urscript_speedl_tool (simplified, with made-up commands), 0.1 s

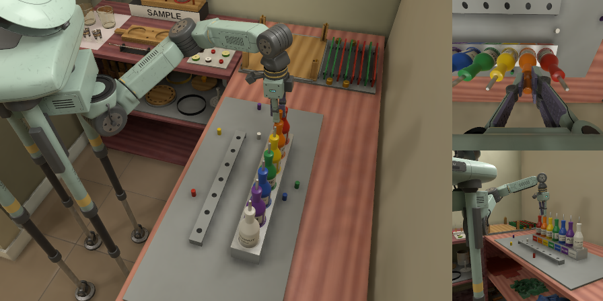R 128 738 807, 9 100 -3, 31 0 95, 14. Base. Camera 981, -3 74 67, 100 4 0

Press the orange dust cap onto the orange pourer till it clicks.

speedl(in_tool([-0.004, 0.000, -0.070, 0.00, 0.00, 0.00]), a=5)
rq_move(255)
set_base([0.000, 0.000, 0.00])
